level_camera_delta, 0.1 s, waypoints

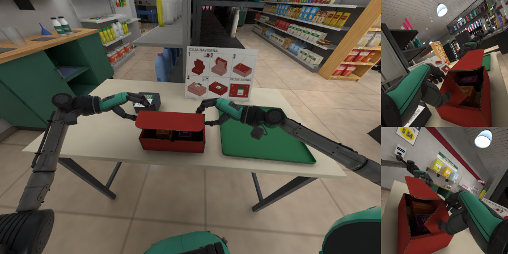R 63 323 366, -64 74 22, -58 -64 50, 37, tips 15 26 123, 21 82 126, 4 75 125, -12 75 122, -27 77 109. L -180 325 383, 66 75 12, -64 63 -43, 36, tips 15 -30 122, 20 -82 126, 4 -80 124, -12 -83 122, -27 -85 109. Base. Camera 1267, 2 71 70, 100 -3 0

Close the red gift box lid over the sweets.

R503502499501496494507t499495500i500501500m500505500r500503500l500503500 L495485494499504506510t500508502i500498500m500498501r500500500l499499500 B500499500
